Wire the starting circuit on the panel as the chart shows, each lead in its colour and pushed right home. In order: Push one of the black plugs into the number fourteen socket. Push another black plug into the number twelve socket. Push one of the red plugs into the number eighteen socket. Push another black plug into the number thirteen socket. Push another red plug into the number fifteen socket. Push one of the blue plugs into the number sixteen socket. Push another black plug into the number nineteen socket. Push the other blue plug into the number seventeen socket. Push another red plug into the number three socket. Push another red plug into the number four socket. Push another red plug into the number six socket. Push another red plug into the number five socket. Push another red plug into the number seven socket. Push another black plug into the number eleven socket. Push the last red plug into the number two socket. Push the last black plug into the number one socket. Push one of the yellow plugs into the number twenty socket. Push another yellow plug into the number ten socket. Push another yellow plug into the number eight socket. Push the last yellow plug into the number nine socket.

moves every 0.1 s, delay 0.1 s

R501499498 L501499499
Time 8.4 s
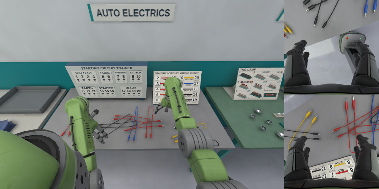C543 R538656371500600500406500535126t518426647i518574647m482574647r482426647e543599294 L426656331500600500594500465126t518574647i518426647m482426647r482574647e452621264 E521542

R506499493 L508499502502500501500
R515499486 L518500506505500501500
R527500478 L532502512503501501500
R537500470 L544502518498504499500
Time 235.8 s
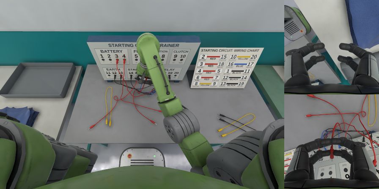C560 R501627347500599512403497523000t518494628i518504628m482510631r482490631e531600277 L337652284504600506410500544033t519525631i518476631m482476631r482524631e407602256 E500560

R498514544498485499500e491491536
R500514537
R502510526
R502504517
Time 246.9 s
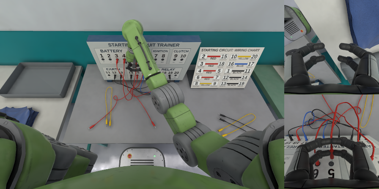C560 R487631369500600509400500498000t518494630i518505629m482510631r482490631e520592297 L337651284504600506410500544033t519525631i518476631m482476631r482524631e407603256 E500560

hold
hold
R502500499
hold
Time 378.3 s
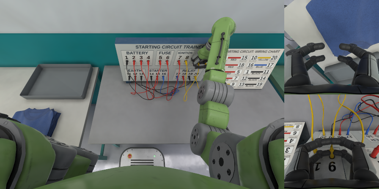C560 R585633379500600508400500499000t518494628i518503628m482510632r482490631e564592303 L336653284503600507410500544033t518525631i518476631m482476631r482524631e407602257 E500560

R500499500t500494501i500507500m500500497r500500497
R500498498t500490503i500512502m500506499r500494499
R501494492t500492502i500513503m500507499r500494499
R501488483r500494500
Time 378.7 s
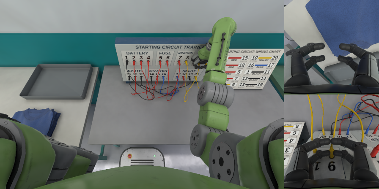C560 R584633377500600509400500499003t518489629i518508628m482511630r482488630e564592300 L336653283503600507410500544033t518525631i518476631m482476631r482524631e407601255 E500560

R501481472i500504501m500502500r500497500
R501477464501500500500i500501500r500500501
R502481454502500499500r500501500
R506488448503500498500r500501500
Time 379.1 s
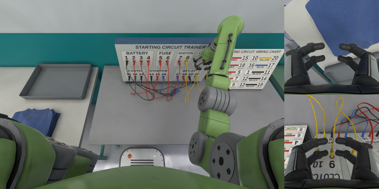C560 R585626368500599510400500499016t518484630i518516631m482516630r482483630e563591292 L336653282503600507410500544033t518525631i518476631m482476631r482524631e407601255 E500560

R519492451504500497500e498517462 Le500499501
R533493459505500497500t500497500i500503500m500503500r500497500
R542496473504500497500t500491500i500508500m500508500r500492500
R543497486503500498500
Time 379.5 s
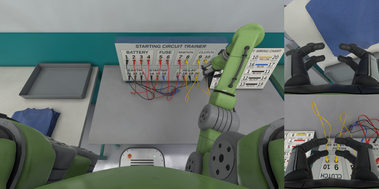C560 R592620350505598518400505499017t518484630i518517630m482517630r482483631e562596277 L336652283503600507410500544033t518525631i518476631m482476631r482524631e407600256 E500560

R537499493
R527499496501500499500
R515499497
hold
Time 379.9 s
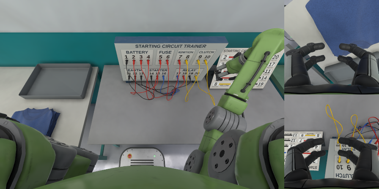C560 R606620346506598521400506499033t518475630i518524630m482524630r482476631e567597276 L336651283503600507410500544033t518525631i518476631m482476631r482524631e407600255 E500560

hold
hold
hold
hold
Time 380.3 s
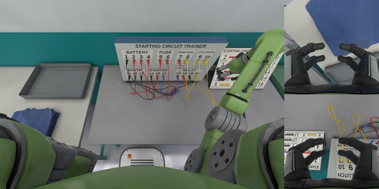C560 R607619346507597521400507499033t518475630i518524630m482524630r482476631e568597276 L336651283503600507410500544033t518525631i518476631m482476631r482524631e407600255 E500560

hold
hold
hold
hold
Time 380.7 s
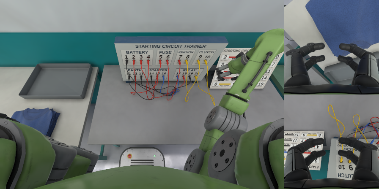C560 R607619346507598521400507499033t518475630i518524630m482524630r482476631e568597276 L336651283503600507410500544033t518525631i518476631m482476631r482524631e407600255 E500560

hold
hold
hold
hold
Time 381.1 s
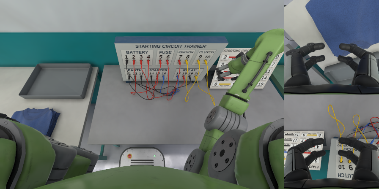C560 R607619346507597521400507499033t518475630i518524630m482524630r482476631e568597276 L336651283503600507410500544033t518525631i518476631m482476631r482524631e407600255 E500560

done
